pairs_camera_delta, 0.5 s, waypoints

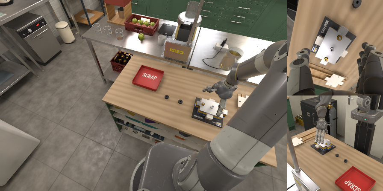R 461 35 847, 0 53 85, -7 -84 53, 152, tips 0 -93 176, 30 91 178, 0 91 178, -30 90 178. Base. Camera 1730, 0 -55 -83

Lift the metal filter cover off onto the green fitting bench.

position x=+34 y=+20 z=+3 rotation rx=-0.2 ry=+7.3 rz=+10.7 thumb thumb_x=+0 thumb_y=+0 thumb_z=+0 index index_x=+0 index_y=+0 index_z=+0 middle middle_x=+0 middle_y=+0 middle_z=+0 ring ring_x=+0 ring_y=+0 ring_z=+0 | base forward=+0 left=+0 turn_left=+0.0
